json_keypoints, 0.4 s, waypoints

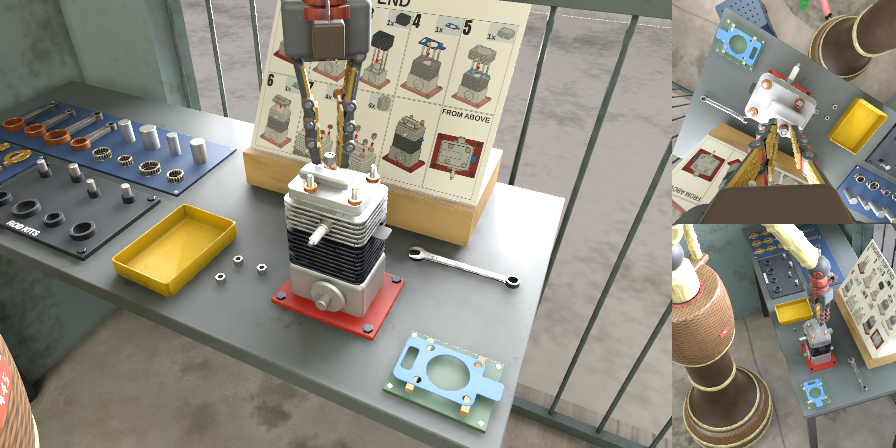R 566 203 226, 0 0 -100, -97 23 -1, 20. Camera 403 -329 542, 24 75 -62, 95 -31 -1
{"arm": {"points": [565.7, 202.9, 345.6, 585.7, 197.8, 225.7, 546.7, 207.2, 225.5]}}

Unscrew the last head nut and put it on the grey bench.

{"arm": {"points": [566.0, 202.6, 345.9, 582.2, 189.4, 226.0, 551.4, 215.1, 225.8]}}
